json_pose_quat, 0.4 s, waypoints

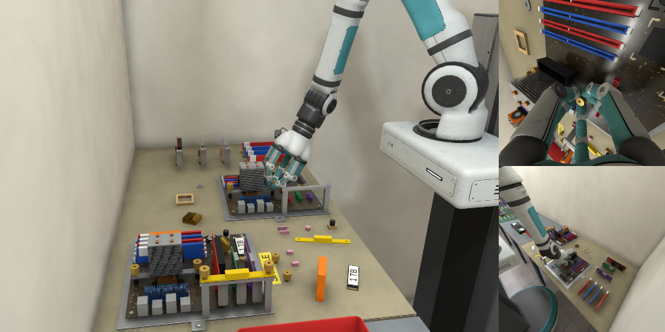R 414 -198 848, 52 13 -85, -67 68 -30, 11, tips 0 -10 145, 10 -3 145, 12 5 145, -11 14 146, -13 -5 148. Base. Camera 681 845 1332, -18 -91 -38, -98 19 1
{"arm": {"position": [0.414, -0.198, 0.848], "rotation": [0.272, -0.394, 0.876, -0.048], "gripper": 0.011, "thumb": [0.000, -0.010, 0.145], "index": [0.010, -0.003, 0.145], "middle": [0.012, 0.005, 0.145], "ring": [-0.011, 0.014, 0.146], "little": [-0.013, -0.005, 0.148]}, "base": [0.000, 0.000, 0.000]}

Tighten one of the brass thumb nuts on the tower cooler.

{"arm": {"position": [0.410, -0.194, 0.849], "rotation": [0.264, 0.006, 0.961, 0.077], "gripper": 0.001, "thumb": [0.001, -0.004, 0.141], "index": [0.001, -0.001, 0.140], "middle": [0.001, 0.001, 0.140], "ring": [-0.005, 0.004, 0.139], "little": [0.000, 0.000, 0.138]}, "base": [0.000, 0.000, 0.001]}
